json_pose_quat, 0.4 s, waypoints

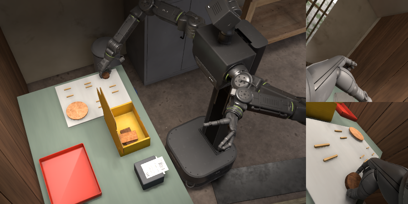R 527 -423 24, -2 0 -100, 98 20 -2, 28, tips 13 10 104, 13 64 105, 5 37 56, -8 34 50, -18 33 46. L 427 427 549, 99 -5 -11, -6 -100 -5, 81, tips 13 10 103, 18 -89 104, 3 -90 105, -11 -90 102, -24 -88 86. Base. Camera 902 820 1547, -29 -50 -82, -89 46 3
{"right": {"position": [0.527, -0.423, 0.024], "rotation": [0.007, -0.633, -0.774, 0.005], "gripper": 0.028, "thumb": [0.013, 0.010, 0.104], "index": [0.013, 0.064, 0.105], "middle": [0.005, 0.037, 0.056], "ring": [-0.008, 0.034, 0.050], "little": [-0.018, 0.033, 0.046]}, "left": {"position": [0.427, 0.427, 0.549], "rotation": [0.001, 0.744, -0.040, 0.667], "gripper": 0.081, "thumb": [0.013, 0.010, 0.103], "index": [0.018, -0.089, 0.104], "middle": [0.003, -0.090, 0.105], "ring": [-0.011, -0.090, 0.102], "little": [-0.024, -0.088, 0.086]}, "base": [0.000, 0.000, 0.000]}

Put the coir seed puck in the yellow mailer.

{"right": {"position": [0.529, -0.397, 0.074], "rotation": [0.005, -0.625, -0.781, 0.004], "gripper": 0.013, "thumb": [0.014, 0.025, 0.103], "index": [0.015, 0.050, 0.103], "middle": [0.005, 0.037, 0.053], "ring": [-0.008, 0.034, 0.048], "little": [-0.018, 0.034, 0.044]}}
